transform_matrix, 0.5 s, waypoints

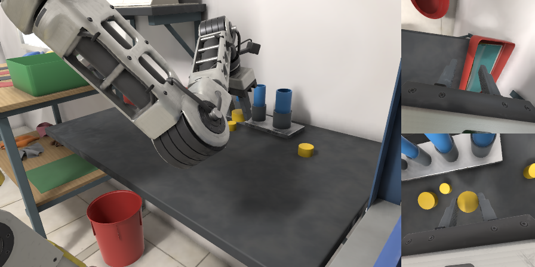R 457 -360 75, 35 -13 -93, -32 -95 1, 39. L 549 110 105, 44 -15 -88, 83 -29 47, 45. Base. Camera -212 -583 335, 82 41 -41, 43 -90 -4
right matrix: 0.877 -0.325 0.353 0.457 -0.298 -0.946 -0.128 -0.360 0.376 0.007 -0.927 0.075; gripper: 0.039
left matrix: 0.326 0.834 0.445 0.549 0.945 -0.288 -0.153 0.110 0.000 0.470 -0.882 0.105; gripper: 0.045
base: 0.000 0.000 0.000

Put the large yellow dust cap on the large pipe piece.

right matrix: 0.877 -0.325 0.353 0.464 -0.300 -0.946 -0.127 -0.361 0.375 0.006 -0.927 0.144; gripper: 0.029
left matrix: 0.326 0.834 0.445 0.549 0.945 -0.288 -0.153 0.111 0.000 0.470 -0.882 0.106
